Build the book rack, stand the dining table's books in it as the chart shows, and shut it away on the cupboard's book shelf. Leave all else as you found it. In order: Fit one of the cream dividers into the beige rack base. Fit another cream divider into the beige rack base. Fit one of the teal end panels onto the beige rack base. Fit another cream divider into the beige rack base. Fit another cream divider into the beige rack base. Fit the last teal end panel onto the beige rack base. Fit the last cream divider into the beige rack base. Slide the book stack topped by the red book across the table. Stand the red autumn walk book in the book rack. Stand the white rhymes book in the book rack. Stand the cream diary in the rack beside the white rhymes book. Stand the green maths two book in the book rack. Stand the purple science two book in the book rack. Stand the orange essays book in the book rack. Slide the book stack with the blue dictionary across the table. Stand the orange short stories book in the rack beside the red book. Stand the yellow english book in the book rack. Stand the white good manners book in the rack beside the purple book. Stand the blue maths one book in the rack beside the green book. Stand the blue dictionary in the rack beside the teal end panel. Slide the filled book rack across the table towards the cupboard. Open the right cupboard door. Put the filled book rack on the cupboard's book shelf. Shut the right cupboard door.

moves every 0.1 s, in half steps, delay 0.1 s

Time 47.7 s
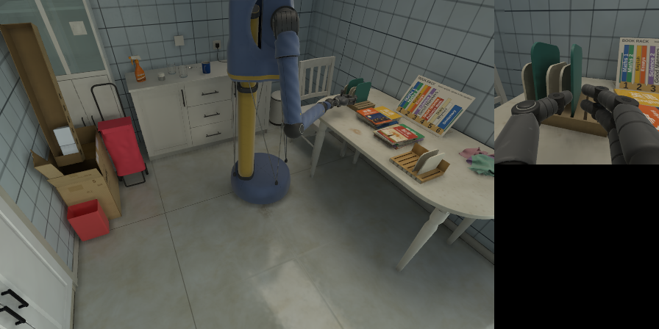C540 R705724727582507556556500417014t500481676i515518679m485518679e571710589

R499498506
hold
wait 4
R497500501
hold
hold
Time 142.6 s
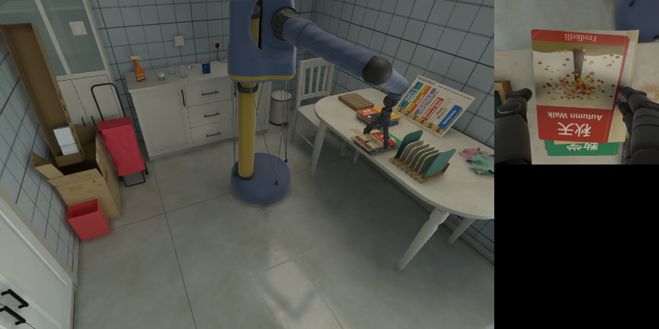C540 R708735602500600500469500595152t500408676i515590678m485590677e638600535

Ri500490500m500489500
Rt500506500i500502500m500501500
Rt500501501i500500501m500501501
Rt500504502i500496501m500498501
R497496501500498500500t500502501i500493501m500495501
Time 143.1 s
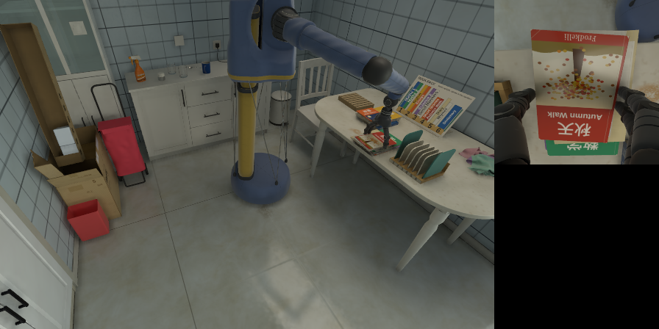C540 R708735602500600500469500595146t500414677i515583678m485583678e638600535

R496496503500490500500t500504501i500494501m500495501
R495494502500482500500
R490494501500472500500t500505502i500495501e502492501
R490496501500464500500e502492501
R490498501500462500500t500505501i500495501e502494501
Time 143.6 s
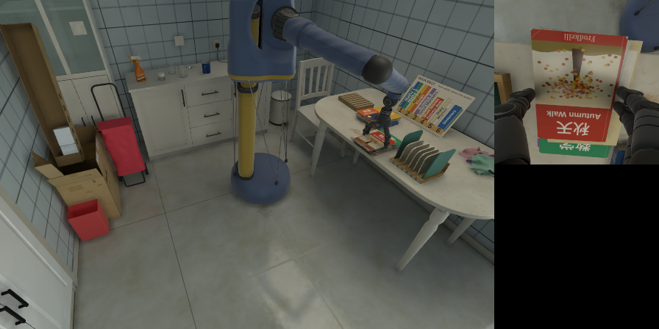C540 R707735601500600500454500589143t500414677i515580678m485580679e638599534

R488498500500462500500
R488498500500460500500
R488498500500460500500
R490498501500460500500
R490498501500460500500
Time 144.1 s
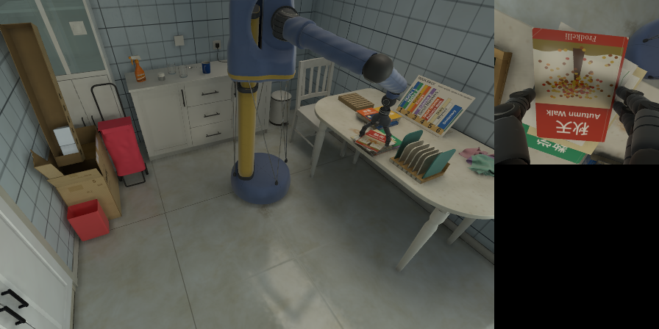C540 R704735601500600500426500567143t500415677i515580678m485580679e637597534

R490498501500462500500
R488498500500462500500e502492501
R488500500500460500500t500505501i500494501m500497500
R488500500500460500500
R490498501500460500500
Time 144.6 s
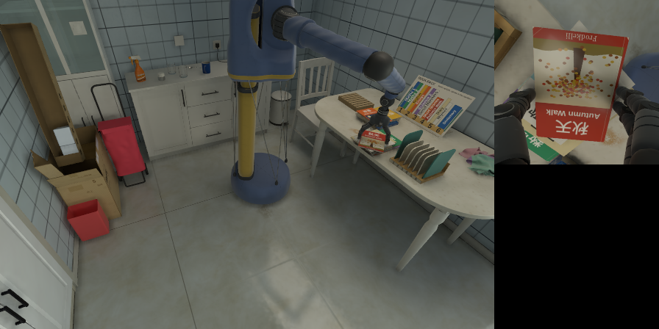C540 R702735601500600500407500537142t500415677i515580678m485579679e637595533

R490498501500460500500
R490498501500462500500
R488500500500462500500
R488500500500460500500e503492502
R488500500500460500500
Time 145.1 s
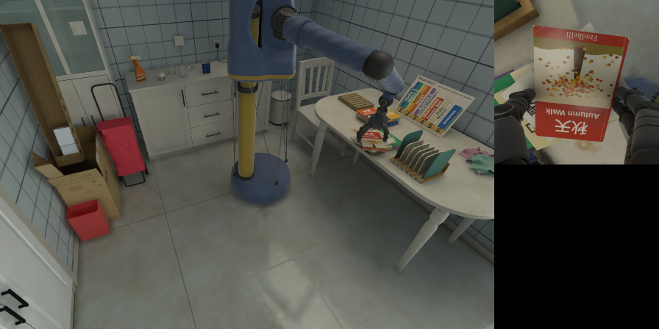C540 R700735601500600500400500504142t500415676i515579678m485579678e636594532

R490500501500460500500
R490500501500460500500
R490500501499460502500
R487500502499460502500
R487500502499460502500t500506502m500499500
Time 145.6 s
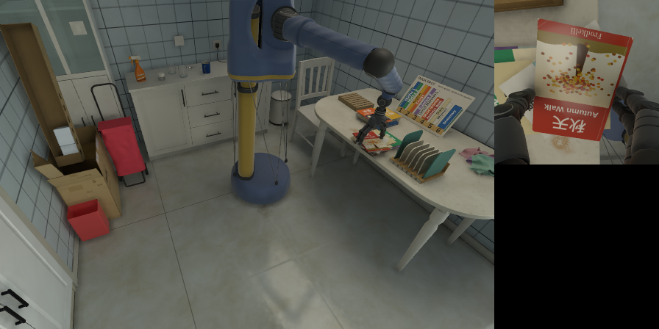C540 R698734600500600500404501472142t500414676i515579678m485578678e636591532

R487500502500460500500
R490500501500460500500
R491500500499460502500e505492503
R491500500499462502500e507488504
R490500501499466502500e503494502
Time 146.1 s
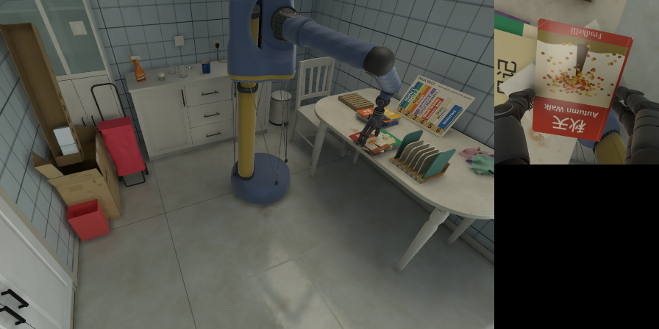C540 R696734600501600501422501438142t500414676i515580678m485578678e635589531

R492500502499476502500
R495500502499488502500
R496500503
hold
hold
R495500502497482501500
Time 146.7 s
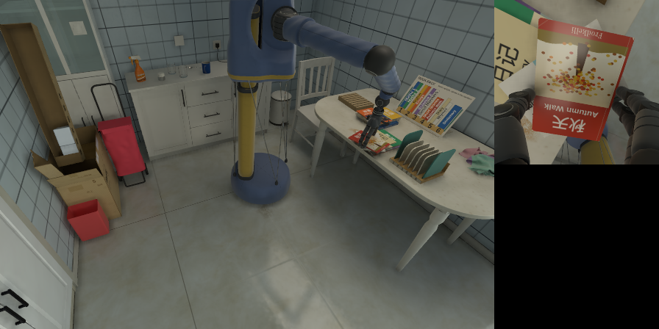C540 R695734600500600501431501427142t500414676i515580678m485578678e635588531

R490500501497468501500
R488500500499460502500m500501500
R488500500499460502500
R490500501499460502500
R490500501497462501500m500497501
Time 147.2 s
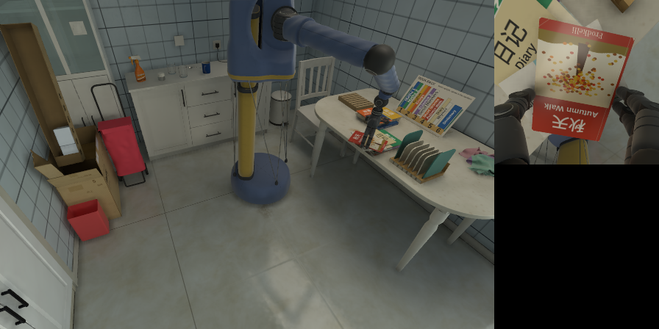C540 R693734600500600501455501411143t500414676i515580678m485579678e635587530

R490500501497466501500e493518496
R490500501497472501500
R491502500499480502500
R495502502500484500500
hold
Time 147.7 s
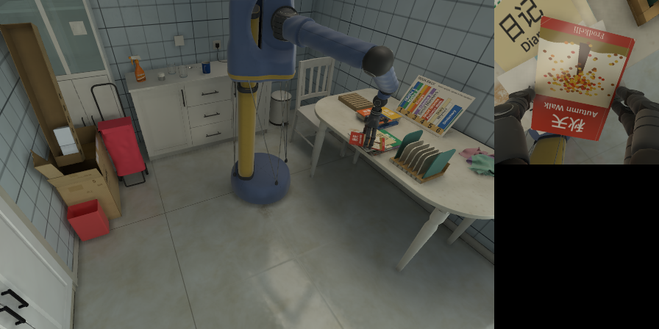C540 R691734599500600501478501402142t500414676i515580678m485577679e633588529

hold
R499502502499498502500
hold
hold
R496500503t500505501i500495501m500499500
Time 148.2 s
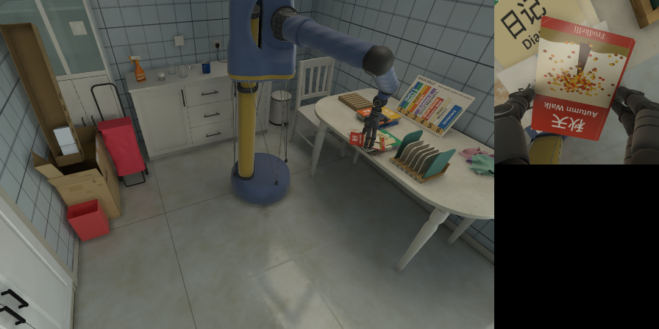C540 R691734599500600501481501402142t500414676i515580678m485577679e633588529

Rt500502500i500498500
Rt500499500i500501500m500501500
Rt500498500i500502500m500502500
Rt500497500i500503500m500504500
R499500502t500497500i500504500m500505500
Rt500494499i500510499m500511499
Ri500511499m500513498
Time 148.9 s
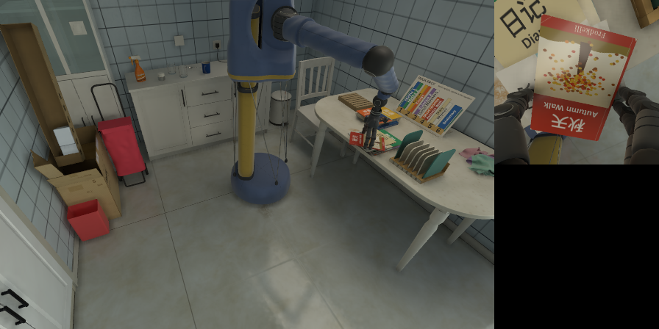C540 R691735599499600500482500402150t500410676i515584677m485581679e634588530

Rt500496499i500507499m500515496
Rm500507498
Rm500500499
Rm500497501
hold
Rm500499500
R497490501t500506502i500495502m500494502
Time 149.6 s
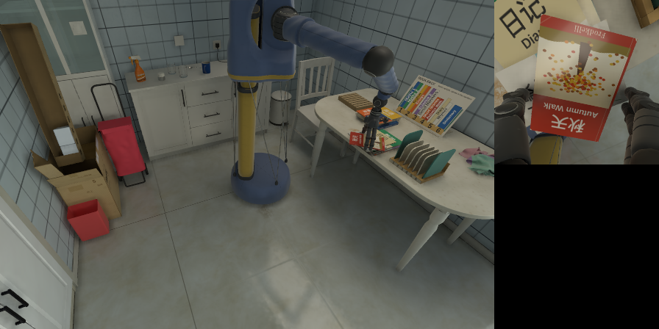C540 R691735599500600500481500402152t500404674i515595676m485595676e633588530

R491460500502500497500t500513502i500487502m500486502
R483432497506502494500m500489502
R471438490513508489500t500507500i500488500m500488500
R459466486520514484500t500509500i500488500m500489500
R454484483526516478500i500488500m500489500
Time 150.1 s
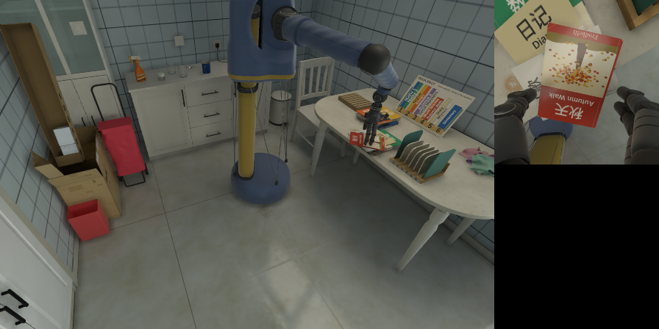C540 R688725598504600505479505402141t500417676i515580678m485580678e623585523

R453488482527516476500t500507500i500488500m500489500
R449490480526516478500t500506500i500488500m500489500
R448490482526518478500t500507500i500488500m500489500
R449490485529518477500t500508500i500488500m500488500
R450490483530516476500t500509500i500488500m500488500
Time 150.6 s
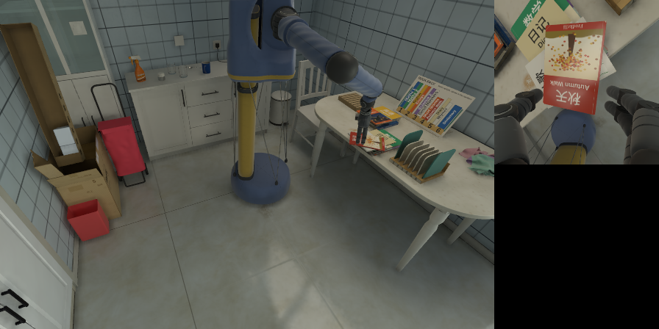C540 R677722594524594525469532410110t500429677i515561678m485562678e586588507

R448490482527516476500t500509500i500488500m500488500
R448490482527516476500t500509500i500488500m500488500
R450492483527516476500t500510500i500488500m500488500
R450494483527516476500t500510500i500488500m500488500
R455492486523514479500t500510500i500488500m500488500
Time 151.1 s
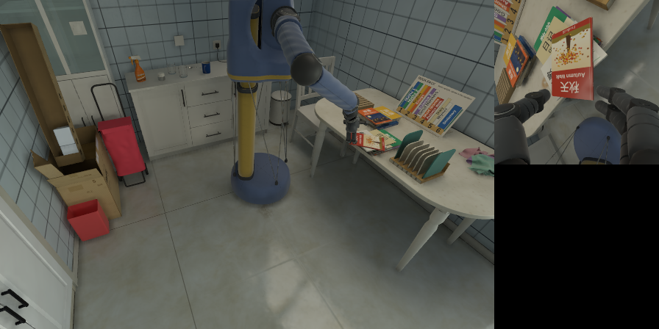C540 R665719590546579540465558426078t500443677i515542678m485544678e552588503

R461494487520512481500t500511500i500488500m500488500
R473496491514510487500t500512500i500495500m500494500
R481496494509506492500t500512500i500496500m500494500
R489496499506502494500t500512500
Rt500501500m500498500e503494499
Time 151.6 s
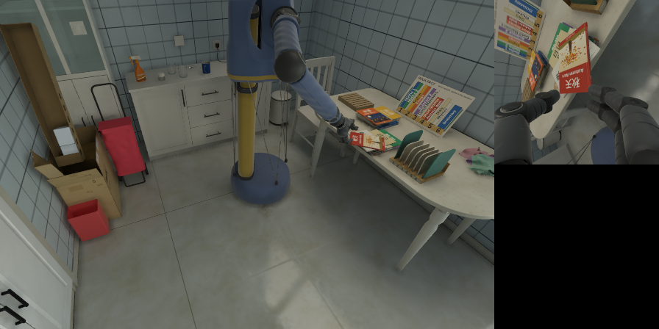C540 R657718587560565546467573440047t500460677i515529678m485530678e539585503

R496498503501502498500t500506499i500494499m500494499
Rt500504500i500499500m500499500
Rt500505500
Rt500503500i500499500m500500499
Rt500502500i500501500m500501500
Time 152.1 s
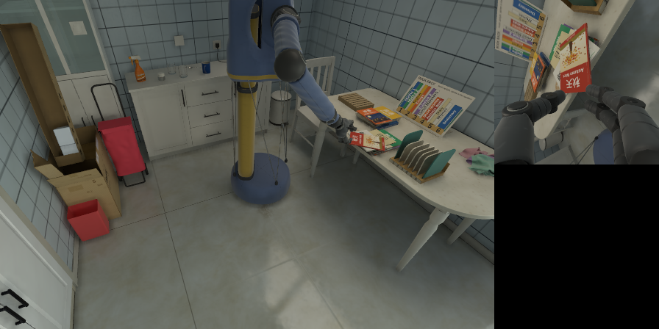C540 R656718586562564547468574441034t500469677i515525678m485525678e539584503

R499496502
Rt500501500
R501496503m500501500
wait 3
R494510506510508490500
R491524511520518481500
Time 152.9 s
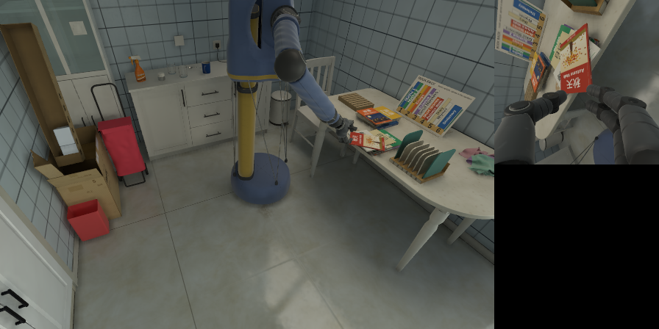C540 R657717586562563547468575442033t500471677i515527678m485527678e539585503

R486532513522522478500
R486532513523524476500e582552501
R486532513523524476500e596570506
R486532513523524476500e601590513
R488530514522524473500
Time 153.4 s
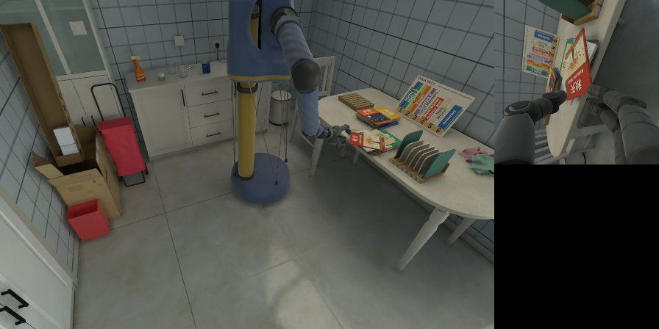C540 R655725589581540543474590465033t500471677i515527678m485527678e556594503

R488532516522524473500
R493530517524524474500
R498528515523524476500
R504524514518520480500
R512520511512514486500e523586536
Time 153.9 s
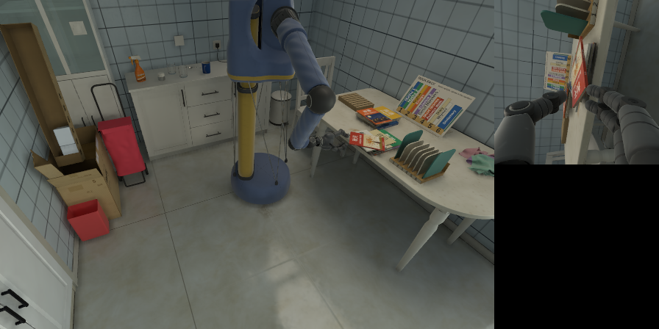C540 R654733592594515532489599488033t500471677i515527678m485527678e578623512

R516518512511512488500e494570527
R519516511510512490500e471566523
R522516510508512491500e465562522
R538514510508510491500e472554521
R550510512506506494500e480544519
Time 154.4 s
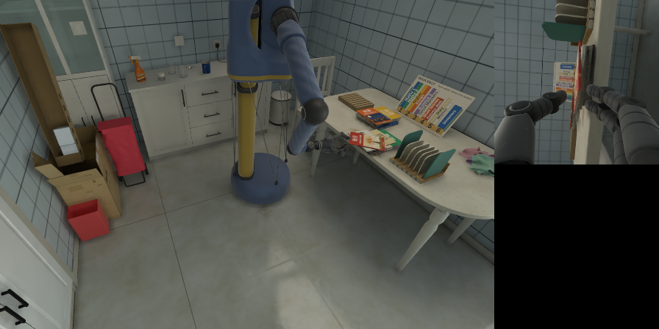C540 R660738594597503523498600498033t500471677i515527678m485527678e576641519

R557502514504504497500e487526511
R547498510e490514506
R524496507
hold
hold
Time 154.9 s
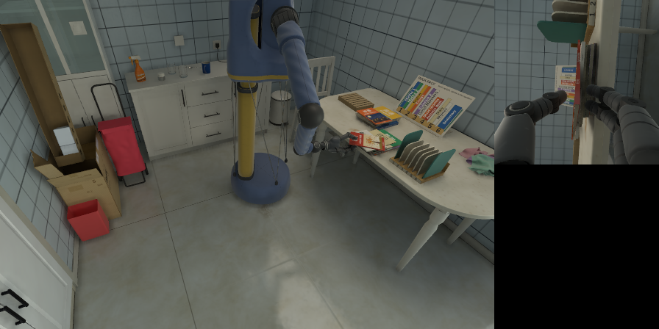C540 R671739596598500521500600500033t500471677i515527678m485527678e573648521

Rt500505500i500495500m500496500
hold
Rt500505500i500495500m500496500
Rt500505500i500495500m500496500
Rt500505500i500495500m500496500
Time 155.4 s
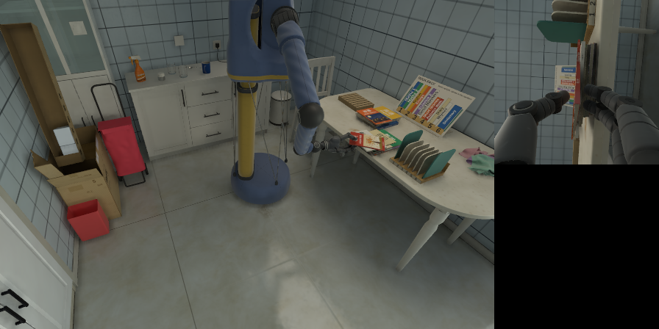C540 R670739596598500521500600500023t500477677i515522678m485523678e573648521

Rt500505500i500495500m500496500
Rt500505500i500495500m500496500
Rt500505500i500495500m500496500
Rt500505500i500495500m500496500
Rt500505500i500495500m500496500
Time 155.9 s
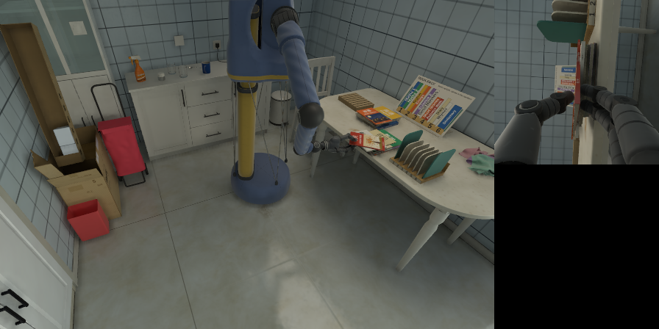C540 R670739596598500521500600500008t500485677i515514678m485517678e573648521

Rt500501500i500498500m500495500
Rt500499499i500500499m500495500
Ri500500499m500495500
Rt500509497i500493498m500497498
Rt500517493i500487495m500491495
Rt500523489i500482492m500485492
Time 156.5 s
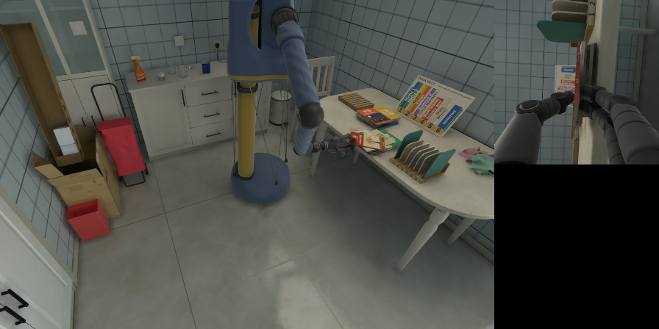C540 R670739596598500521500600500005t500485676i515513678m485512678e573648521

hold
Rt500521490
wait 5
R497498501
hold
hold
R502472501504500514500e474456474
R505444498511500529500e461408451
R509428496514500536500
